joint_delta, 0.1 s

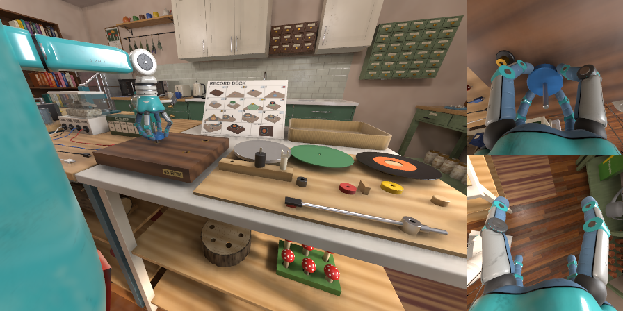R joints 39 78 -14 128 -109 99 -11, 437 -390 215, 47 -12 -87, -47 -87 -14, 126, tips 0 -73 123, 72 0 123, 0 72 123, -72 0 123. L joints -16 86 17 94 -93 90 -39, 305 634 79, 0 -1 -100, 80 -60 1, 51, tips 0 32 123, 32 0 123, 0 -32 123, -32 0 123. Torso joints 417. Base. Head 47 23. Camera 140 68 225, 63 67 -39, 73 -69 0

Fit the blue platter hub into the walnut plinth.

Ri500500500m500500500r500500500 L505494487499494491499485t500489496i483500495m500517495r517500495 B500500500 E499500
